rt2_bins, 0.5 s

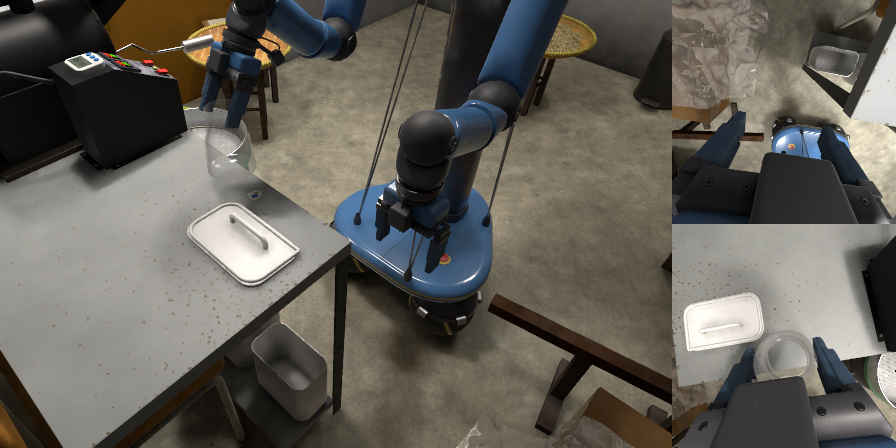R 617 -148 919, 50 0 -87, -1 -100 0, 72. L 572 286 828, 0 0 -100, 0 -100 0, 94. Camera 1056 561 1431, -52 -47 -71, -68 73 2

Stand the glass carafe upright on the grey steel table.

0 170 98 115 128 128 128 74 128 128 128 128 128 128 0
